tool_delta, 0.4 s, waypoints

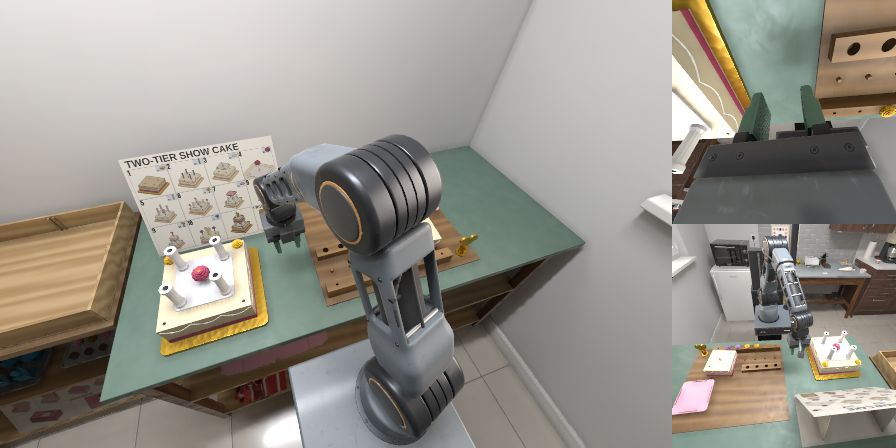R -130 551 421, 0 100 0, 93 0 38, 40. Base. Camera 682, 0 75 66, 100 0 0

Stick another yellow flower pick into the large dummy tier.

R414635516500500445500
